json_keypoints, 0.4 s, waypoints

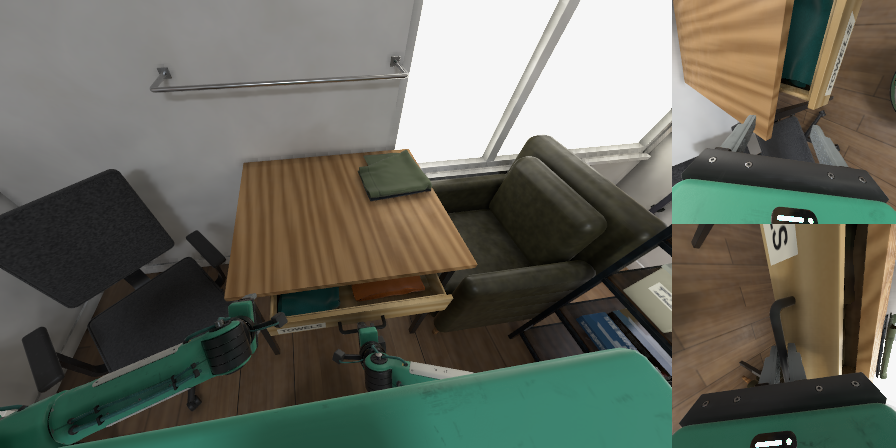R 406 -135 714, 75 -1 -66, 66 0 75, 12. L 433 163 872, 62 -1 -78, -78 0 -62, 81. Base. Head -9 49. Camera 129 -11 1546, 65 -10 -75, -15 -99 0
{"right": {"points": [316.5, -134.0, 793.3, 395.6, -134.6, 701.7, 416.8, -134.5, 725.6]}, "left": {"points": [358.3, 163.9, 966.0, 393.4, 162.9, 840.7, 472.2, 162.9, 903.2]}, "base": [0.0, 0.0, 0.000], "head": [-0.149, 0.851]}

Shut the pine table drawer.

{"right": {"points": [374.6, -133.2, 791.3, 455.0, -133.9, 701.1, 474.0, -134.1, 722.5]}, "left": {"points": [358.5, 163.8, 965.7, 393.5, 162.8, 840.4, 472.4, 162.8, 902.8]}, "base": [-0.1, 0.0, 0.000], "head": [-0.147, 0.849]}
